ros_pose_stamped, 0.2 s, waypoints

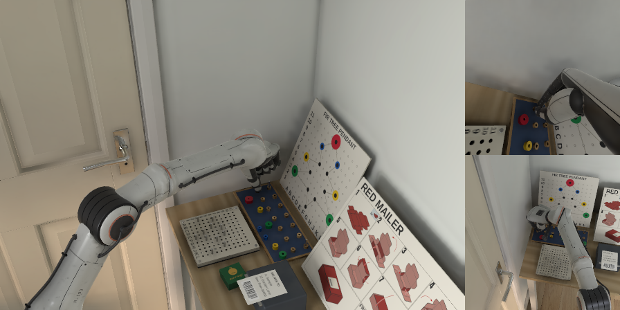R 839 -44 42, 16 -9 -98, 84 53 8, 0, tips 22 56 176, 23 77 178, 9 62 99, -14 57 88, -30 57 80. Base. Camera -246 -789 1169, 63 48 -61, 60 -80 -2
pose: {position: {x: 0.8392, y: -0.0441, z: 0.0418}, orientation: {x: 0.483, y: 0.871, z: -0.002, w: 0.091}}
gripper: {position: 0.0000}
thumb: {thumb_x: 0.0216, thumb_y: 0.0557, thumb_z: 0.1764}
index: {index_x: 0.0232, index_y: 0.0774, index_z: 0.1780}
middle: {middle_x: 0.0092, middle_y: 0.0618, middle_z: 0.0992}
ring: {ring_x: -0.0137, ring_y: 0.0573, ring_z: 0.0885}
little: {little_x: -0.0300, little_y: 0.0568, little_z: 0.0798}
base: {forward: 0.0000, left: 0.0000, turn_left: 0.000}

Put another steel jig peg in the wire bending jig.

pose: {position: {x: 0.8401, y: -0.0440, z: 0.0528}, orientation: {x: 0.483, y: 0.871, z: -0.002, w: 0.092}}
thumb: {thumb_x: 0.0224, thumb_y: 0.0623, thumb_z: 0.1746}
index: {index_x: 0.0242, index_y: 0.0725, index_z: 0.1767}
middle: {middle_x: 0.0092, middle_y: 0.0613, middle_z: 0.0957}
ring: {ring_x: -0.0137, ring_y: 0.0583, ring_z: 0.0845}
little: {little_x: -0.0300, little_y: 0.0578, little_z: 0.0768}
base: {forward: -0.0001, left: 0.0000, turn_left: 0.000}
